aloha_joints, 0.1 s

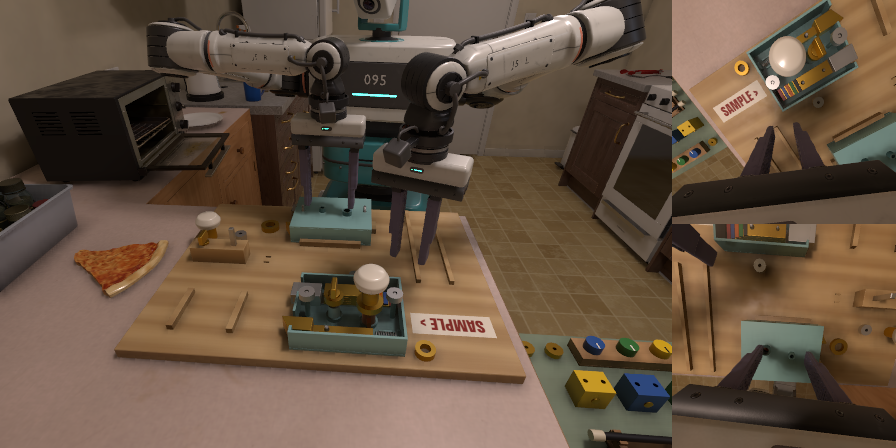R joints 107 25 -92 114 106 -88 85, 355 -54 990, 1 0 -100, 6 -100 0, 76. L joints 117 23 -115 87 116 -79 42, 491 111 987, -1 0 -100, -25 -97 0, 35. Torso joints 343. Base. Camera 968 95 1331, -83 -18 -53, -22 98 0
[2.045, 0.406, -2.002, 1.524, 2.030, -1.385, 0.728, 0.27, 1.866, 0.437, -1.608, 1.991, 1.847, -1.543, 1.482, 0.59, 0.343, 0.000, 0.000, 0.000]

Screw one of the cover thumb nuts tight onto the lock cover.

[2.017, 0.272, -1.988, 1.420, 2.054, -1.378, 0.758, 0.27, 1.859, 0.552, -1.577, 1.996, 1.848, -1.601, 1.165, 0.59, 0.342, 0.000, 0.000, 0.000]
